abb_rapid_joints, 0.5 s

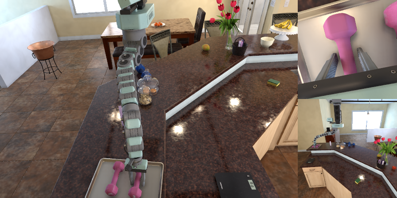R joints 11 28 -15 -3 -8 -20 19, 809 126 20, 21 1 -98, 3 -100 0, 51. Torso joints 538. Base. Camera 1393 358 1008, -79 -18 -58, -18 98 -6
MoveAbsJ [10.8,27.6,-14.7,-2.8,-7.6,-20.4,19.0], vmax, fine, tool0;
g_MoveTo 50.8;
Set_torso [538.2];
Set_base [0.0,0.0,0.0];

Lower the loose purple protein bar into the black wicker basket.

MoveAbsJ [12.2,28.5,-15.8,-3.6,-6.5,-20.2,19.7], vmax, fine, tool0;
g_MoveTo 53.7;
